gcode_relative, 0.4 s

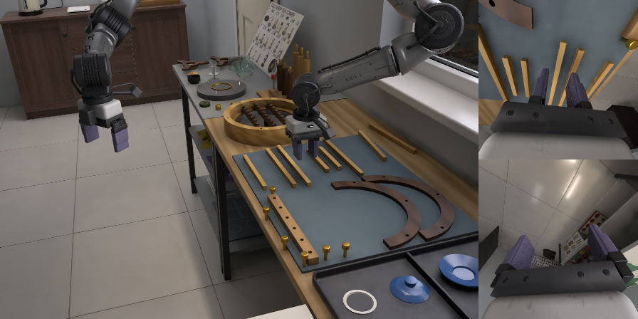R 558 -85 198, 0 0 -100, 0 100 0, 94. L 198 267 95, 0 0 -100, 77 -64 0, 32. Base. Camera 1213 772 669, -72 -51 -46, -56 83 -4

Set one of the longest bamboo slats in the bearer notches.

T2 G91 G1 X-1.7 Y-3.2 Z-13.5
